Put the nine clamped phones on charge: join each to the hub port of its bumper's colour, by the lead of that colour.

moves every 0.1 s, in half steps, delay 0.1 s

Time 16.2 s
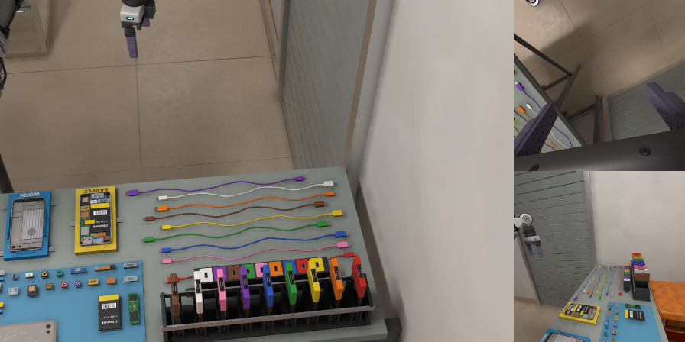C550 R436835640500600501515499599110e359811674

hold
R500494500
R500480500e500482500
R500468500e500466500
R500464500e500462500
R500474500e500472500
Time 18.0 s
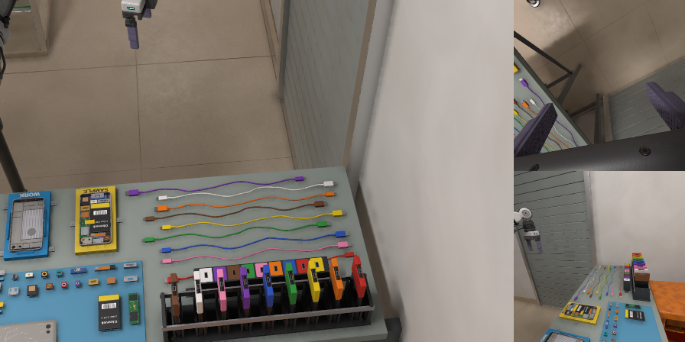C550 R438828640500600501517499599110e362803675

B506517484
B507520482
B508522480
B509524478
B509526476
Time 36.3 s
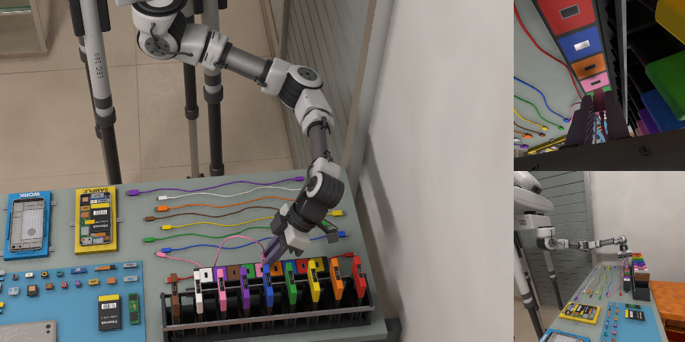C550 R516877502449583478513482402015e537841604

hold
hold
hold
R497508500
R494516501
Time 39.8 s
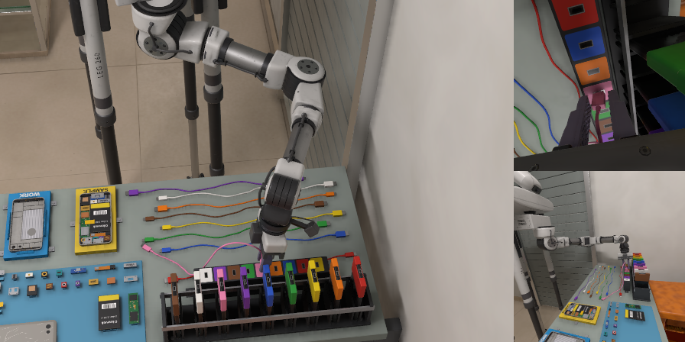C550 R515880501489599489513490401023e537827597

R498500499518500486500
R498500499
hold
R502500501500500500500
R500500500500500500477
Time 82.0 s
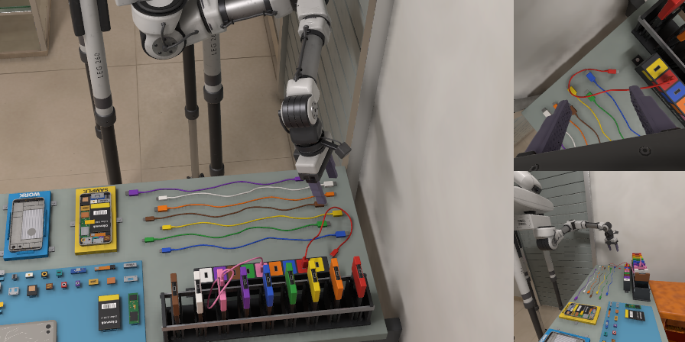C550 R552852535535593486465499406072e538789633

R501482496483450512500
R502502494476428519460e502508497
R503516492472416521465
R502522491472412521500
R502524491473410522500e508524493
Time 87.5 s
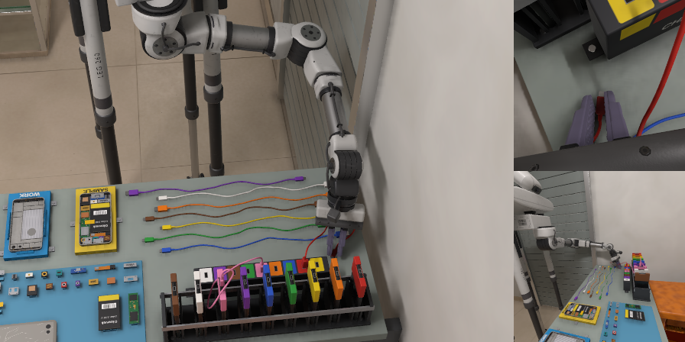C550 R559900523495588453401500511014e541833635

R502496501468500503500
R500498500469500504500e475550543
R502498501469500504500
R500498503470500503500
R500500500482500501500
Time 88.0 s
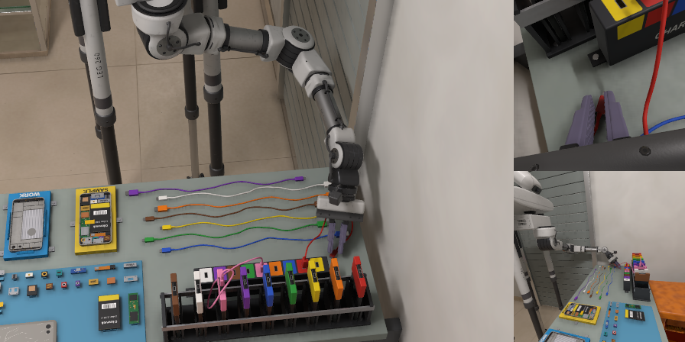C550 R559899523492571430401500512014e534847648

R500504500
hold
R500504500500500500497
hold
R500502500500500500490
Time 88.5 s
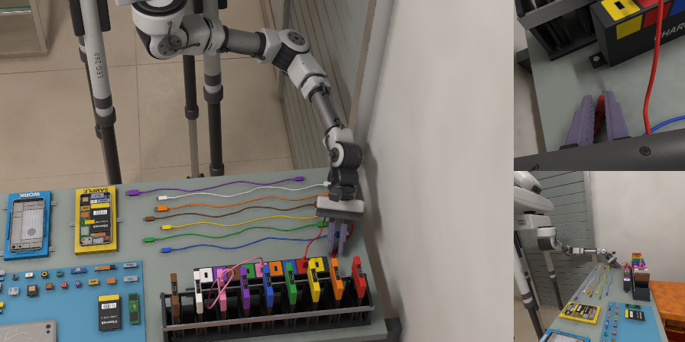C550 R559900523491567426401500512014e531852651

hold
hold
R500502500502500501495
R500502500502500501495
R500502500500500500495
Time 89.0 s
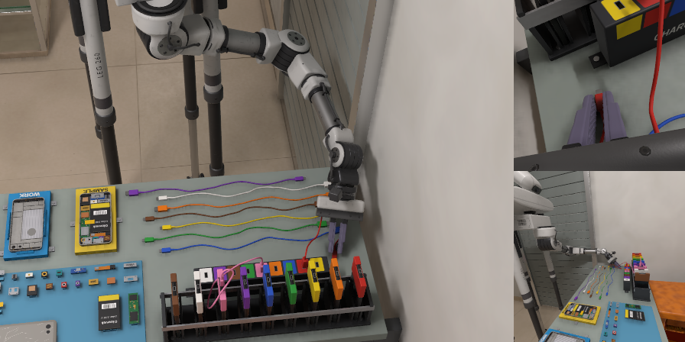C550 R559900523491567426401500512011e531852651

hold
hold
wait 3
R498474499502500497500e512474501
R498446496504502491500e520452500
R495424486513510472500e532420487
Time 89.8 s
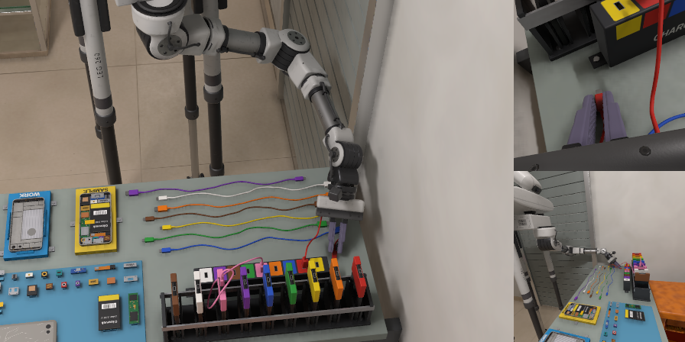C550 R559898523492567426401501512011e532850651

R492414477523516457500e540392470
R491412468531522446500e541374446
R494414465535528441500e533368427
R499416462541532443500
R506418459544534445500
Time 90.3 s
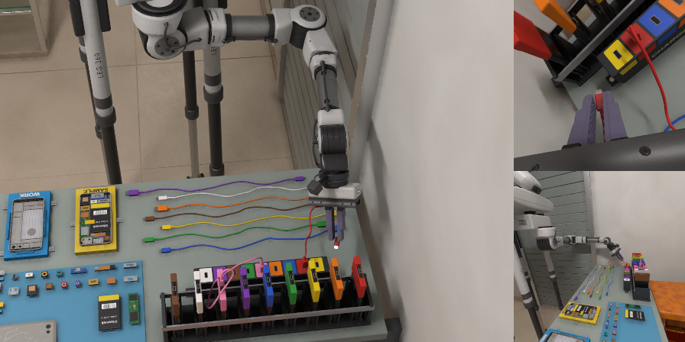C550 R558875516511581442412535532011e541821640

R513424452549536449500e494388382
R519432449555536451500
R521442443558536453500
R521450438561536456500
R523460437564534458500
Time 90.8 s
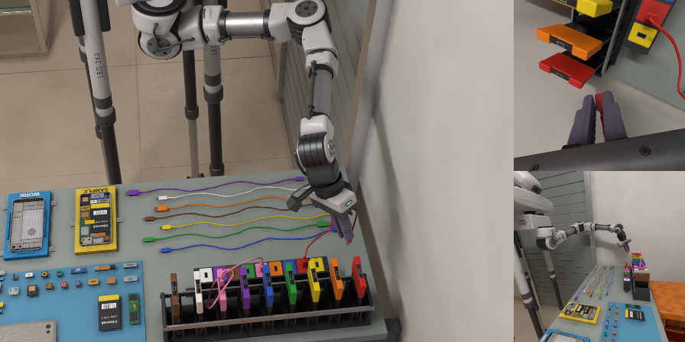C550 R561854503539588475452543576011e538794608

R521472436563532463500e434486355
R516492442559528469500e432506371
R511512453549522475500e440524394
R508534473529512485500
R504546491
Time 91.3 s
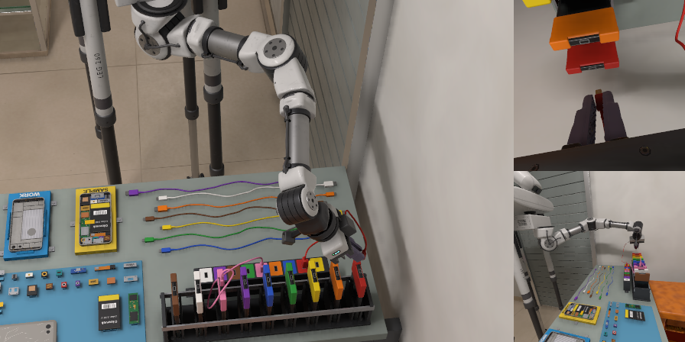C550 R565847487564576507485504599011e521792572

R504534501
hold
hold
hold
R502506504502500501500
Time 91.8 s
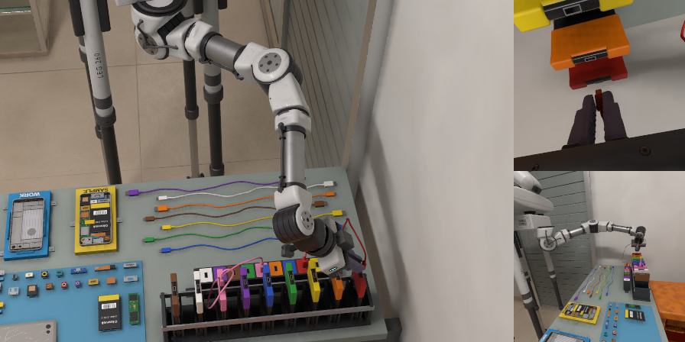C550 R565854485566574509486500599011e520796569

R502512504
R503512502
R502510501
R500508500
R500508500
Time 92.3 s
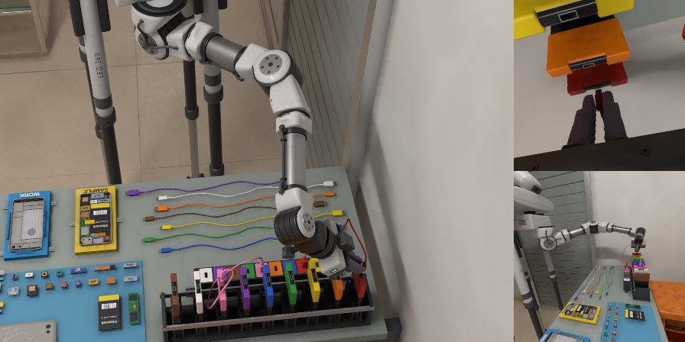C550 R566856486566575510486499599011e520797569

R500514500
R500518500
R500524500
R500532500
R500540500
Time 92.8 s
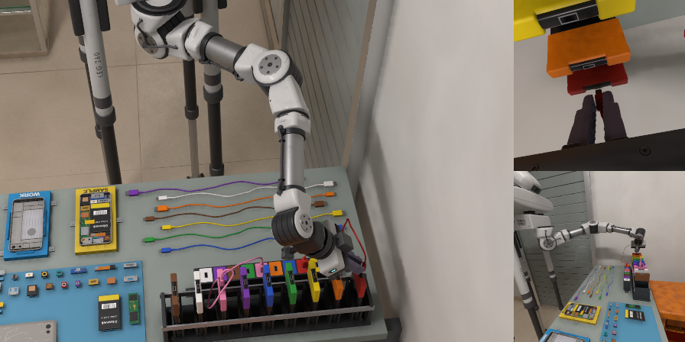C550 R566856486568573509486500599011e520798569

R500546500
R502546501
R506536502
R512520501e502500504
R510496500
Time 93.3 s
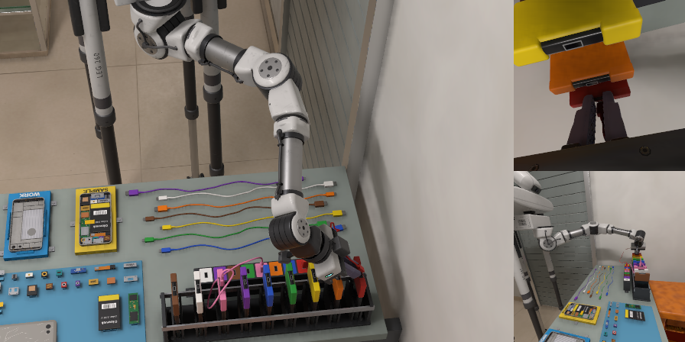C550 R565860486567574510487499599008e520799568

R506486505
R502488501500500500495
hold
hold
hold
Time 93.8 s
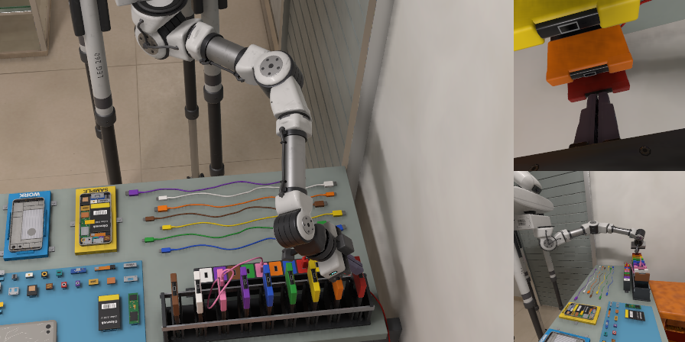C550 R566858486566575509487499599001e520798569

hold
hold
hold
hold
hold
